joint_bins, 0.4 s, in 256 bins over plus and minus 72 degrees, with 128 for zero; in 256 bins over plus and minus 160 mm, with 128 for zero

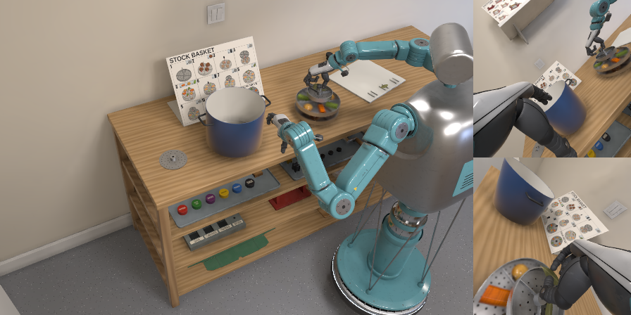R joints 96 -2 -91 63 74 -52 24, 577 129 985, 2 2 -100, 68 73 3, 6, tips 18 31 106, 19 60 108, 6 44 69. L joints -13 44 80 122 90 -97 -19, 292 520 1092, 34 -6 -94, -92 16 -34, 96, tips 15 12 123, 21 -106 124, 4 -106 125. Torso joints 298. Base. Camera -630 1244 2128, 61 -37 -70, -49 -87 3

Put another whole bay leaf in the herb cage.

122 128 132 123 137 130 102 12 128 128 128 128 128 128 128 128 128 128 128 128 128 128 128 128 255 128 128 128 128 128 128 128 128 128 128 128 128 128
